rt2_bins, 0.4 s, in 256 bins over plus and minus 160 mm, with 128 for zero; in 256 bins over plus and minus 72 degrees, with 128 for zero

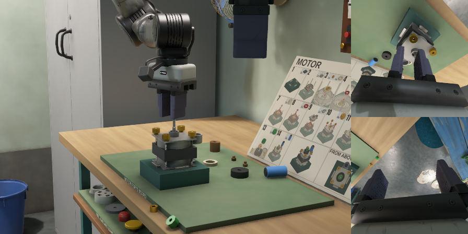R 420 -300 361, 0 0 -100, 0 -100 0, 94. L 271 160 178, 0 0 -100, -81 58 0, 23. Base. Camera 400 -1014 418, -10 97 -21, 99 10 0

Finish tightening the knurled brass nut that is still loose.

0 128 128 128 128 128 128 0 134 131 131 128 128 199 194 128 128 128
